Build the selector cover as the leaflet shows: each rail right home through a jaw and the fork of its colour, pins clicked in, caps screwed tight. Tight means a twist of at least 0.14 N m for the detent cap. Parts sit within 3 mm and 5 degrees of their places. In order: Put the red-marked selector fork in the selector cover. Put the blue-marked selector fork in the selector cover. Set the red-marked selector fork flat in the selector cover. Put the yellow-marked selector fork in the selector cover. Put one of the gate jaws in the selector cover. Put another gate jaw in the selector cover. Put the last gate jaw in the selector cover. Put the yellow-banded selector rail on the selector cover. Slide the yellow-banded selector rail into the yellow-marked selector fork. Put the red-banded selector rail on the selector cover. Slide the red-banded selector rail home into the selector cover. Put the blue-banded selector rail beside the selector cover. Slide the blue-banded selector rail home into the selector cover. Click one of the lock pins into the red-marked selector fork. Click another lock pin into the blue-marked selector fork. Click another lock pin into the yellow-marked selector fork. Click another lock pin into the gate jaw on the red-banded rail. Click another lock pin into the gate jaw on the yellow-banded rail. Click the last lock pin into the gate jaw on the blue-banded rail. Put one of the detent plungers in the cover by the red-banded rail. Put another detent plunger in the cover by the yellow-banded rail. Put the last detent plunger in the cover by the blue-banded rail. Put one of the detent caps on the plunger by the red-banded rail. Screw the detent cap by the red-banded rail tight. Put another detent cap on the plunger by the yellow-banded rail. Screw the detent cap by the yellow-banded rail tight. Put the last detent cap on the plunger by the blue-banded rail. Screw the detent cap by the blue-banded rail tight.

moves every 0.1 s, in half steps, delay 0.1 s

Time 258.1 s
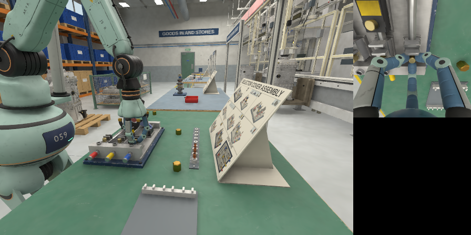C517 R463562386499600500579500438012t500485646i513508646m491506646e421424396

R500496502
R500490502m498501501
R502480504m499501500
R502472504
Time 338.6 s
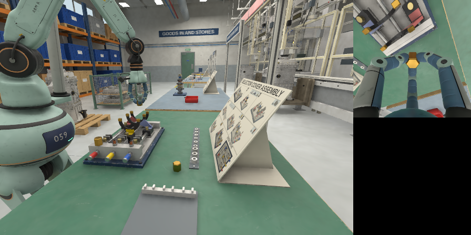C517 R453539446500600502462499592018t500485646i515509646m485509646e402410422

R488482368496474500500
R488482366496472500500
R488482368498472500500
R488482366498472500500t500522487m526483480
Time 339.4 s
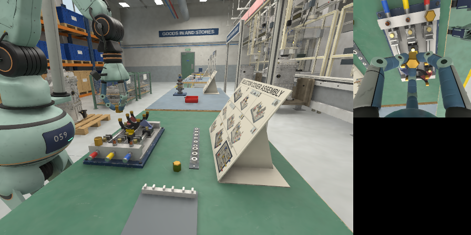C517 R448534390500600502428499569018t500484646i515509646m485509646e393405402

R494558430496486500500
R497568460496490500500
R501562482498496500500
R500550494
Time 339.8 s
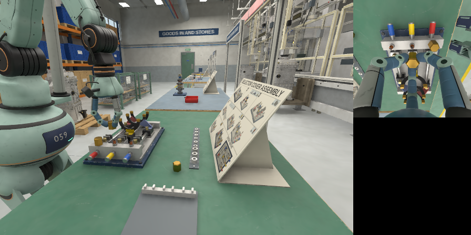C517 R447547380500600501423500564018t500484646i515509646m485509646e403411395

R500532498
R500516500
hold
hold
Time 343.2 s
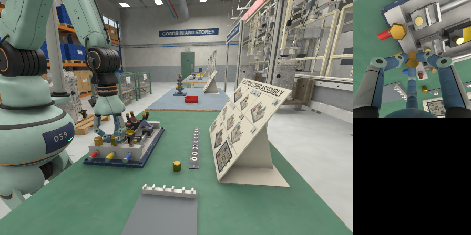C517 R447557380500600500594500533018t500484646i515508646m485509645e411417393

R502498500500606498500
R502498500500606500500
R502498500500606500500
R502498500500606498500
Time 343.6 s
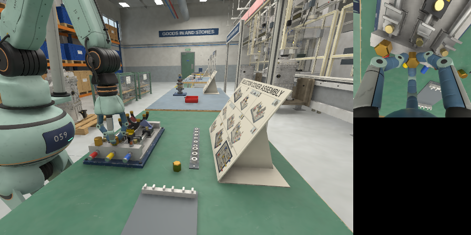C517 R447557380499600500590501457018t500484646i515508646m485509645e411417393

R502498500500606498500
R502498500500604500500
R502498500500606500500
R502498498498606498500
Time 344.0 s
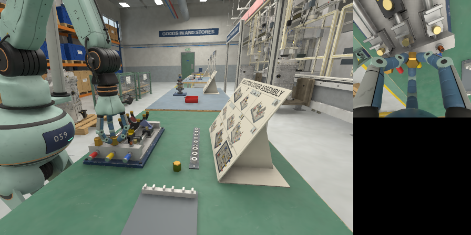C517 R447557380500600501533501405018t500484646i515509646m485509645e412417393

R500498498498606498500
R500498500500606500500
R500498500500606500500
R500498498500604500500
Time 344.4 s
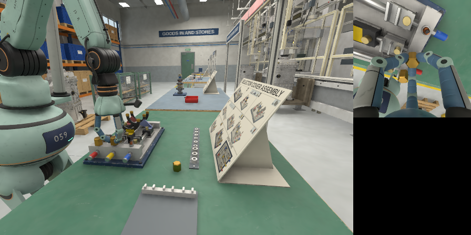C517 R447557380500600500455500411018t500484646i515509646m485509645e411417393

R500498500500604500500
R500498500498606500500
R500498500498604500500
R498498500500604500500
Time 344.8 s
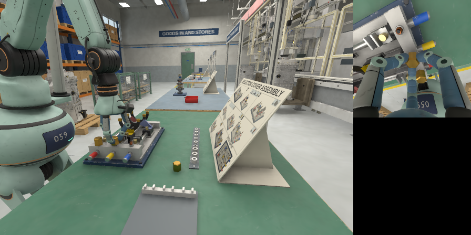C517 R447557380500600500405500468018t500484646i515509646m485509645e412417393

R498498500500586500500
R500498500500562500500
R500498500500534500500
hold
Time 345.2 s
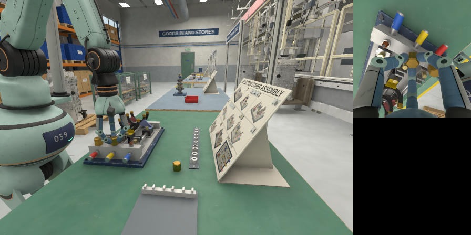C517 R447557380501600500401501515018t500484646i515509646m485509645e411417393

hold
R498498502500508502500t500517491i478488486m521487487
R498498502500512502500t500506497i492496496m507495496
R500498500500498500500t500499500i501501500m499500500
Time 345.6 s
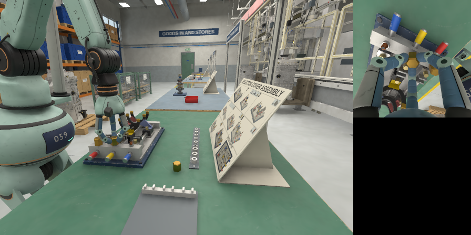C517 R447557380500600500402500520019t500484646i515509646m485509646e412417393

R500498500500476500500t500497500i502502500m497502500
R498500500500442500500t500496500i504502500m496502500
R500500500500412500500t500494500i505502500m496503500
R500500500500398500500i503502500
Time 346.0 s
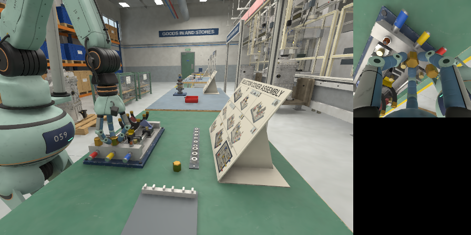C517 R447557380500600500402500481028t500478646i519511646m481511646e411417393

R500500500500396500500
R500500500500396500500
R500500500500394502500
R500500500500394502500
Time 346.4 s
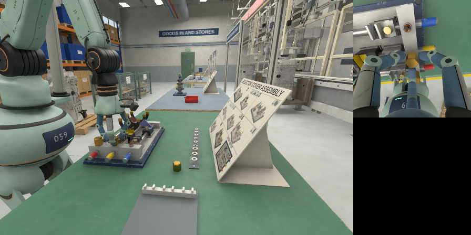C517 R447557380500600500444500417033t500476646i521512646m479513646e411417393

R500500500500396500500
R500500500502398500500
R500500500500396500500
R500500500500396500500
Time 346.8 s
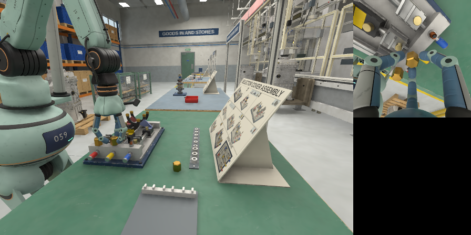C517 R447557380500600500519500402033t500476646i521512646m479513646e411417393

R500498500500396500500
R500500500500396500500
R500500500500396502500
R500500500500396502500
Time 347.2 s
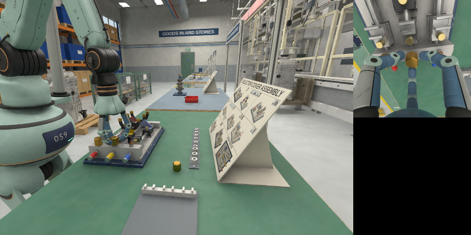C517 R447557380500600500582500443033t500476646i521512646m479513646e411417393

R500500500500394500500
R500500500500396500500
R500500500500396500500
R500500500500396500500
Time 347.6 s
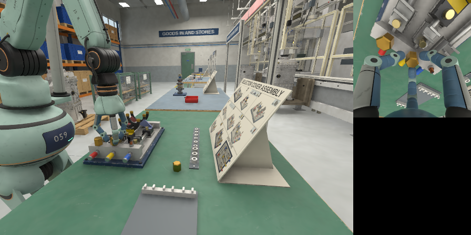C517 R447557380500600500598500519033t500476646i521512646m479513646e411417393

R500500500500396502500
R500500500500396502500
R500500500500396500500
R500500500500396500500
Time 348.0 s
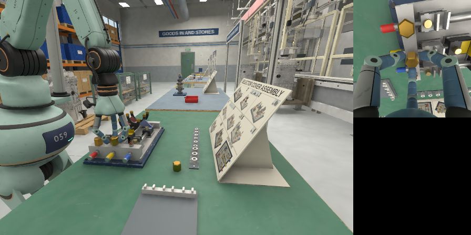C517 R447557380500600500556500583033t500476646i521512646m479513646e411417393

R500500500500396500500
R500500500500396500500
R500498500500398500500
R500498500500412500500
